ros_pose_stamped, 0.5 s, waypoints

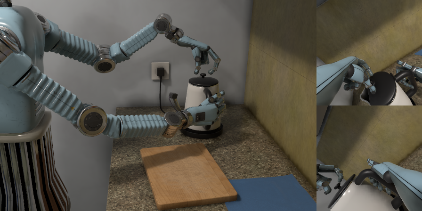R 687 159 155, 4 100 0, 100 -4 0, 0, tips 66 133 67, 24 89 93, 5 91 99, -12 85 93, -31 78 79. L 680 241 255, 0 -14 -99, -100 0 0, 39, tips 16 -61 127, 26 -117 127, 7 -117 127, -9 -63 71, -21 -61 63. Camera 397 -1127 635, 7 93 -36, 100 -7 0
right_pose: {position: {x: 0.6865, y: 0.1588, z: 0.1553}, orientation: {x: -0.508, y: -0.491, z: -0.510, w: 0.490}}
right_gripper: {position: 0.0000}
right_thumb: {thumb_x: 0.0662, thumb_y: 0.1335, thumb_z: 0.0671}
right_index: {index_x: 0.0238, index_y: 0.0888, index_z: 0.0926}
right_middle: {middle_x: 0.0055, middle_y: 0.0915, middle_z: 0.0988}
right_ring: {ring_x: -0.0122, ring_y: 0.0849, ring_z: 0.0932}
right_little: {little_x: -0.0306, little_y: 0.0778, little_z: 0.0794}
left_pose: {position: {x: 0.6803, y: 0.2411, z: 0.2549}, orientation: {x: 0.707, y: -0.704, z: 0.048, w: 0.049}}
left_gripper: {position: 0.0395}
left_thumb: {thumb_x: 0.0164, thumb_y: -0.0613, thumb_z: 0.1272}
left_index: {index_x: 0.0258, index_y: -0.1173, index_z: 0.1274}
left_middle: {middle_x: 0.0066, middle_y: -0.1171, middle_z: 0.1273}
left_ring: {ring_x: -0.0092, ring_y: -0.0632, ring_z: 0.0714}
left_little: {little_x: -0.0206, little_y: -0.0608, little_z: 0.0629}

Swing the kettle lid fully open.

right_pose: {position: {x: 0.6866, y: 0.1587, z: 0.1550}, orientation: {x: -0.509, y: -0.491, z: -0.510, w: 0.490}}
right_thumb: {thumb_x: 0.0659, thumb_y: 0.1338, thumb_z: 0.0670}
right_index: {index_x: 0.0235, index_y: 0.0800, index_z: 0.0817}
right_middle: {middle_x: 0.0055, middle_y: 0.0789, middle_z: 0.0834}
right_ring: {ring_x: -0.0123, ring_y: 0.0739, ring_z: 0.0784}
right_little: {little_x: -0.0306, little_y: 0.0786, little_z: 0.0807}
left_pose: {position: {x: 0.6801, y: 0.2395, z: 0.2409}, orientation: {x: 0.707, y: -0.704, z: 0.048, w: 0.048}}
left_gripper: {position: 0.0188}
left_thumb: {thumb_x: 0.0166, thumb_y: -0.0728, thumb_z: 0.1263}
left_index: {index_x: 0.0258, index_y: -0.1068, index_z: 0.1274}
left_middle: {middle_x: 0.0065, middle_y: -0.1067, middle_z: 0.1274}
left_ring: {ring_x: -0.0095, ring_y: -0.0636, ring_z: 0.0713}
left_little: {little_x: -0.0201, little_y: -0.0606, little_z: 0.0629}
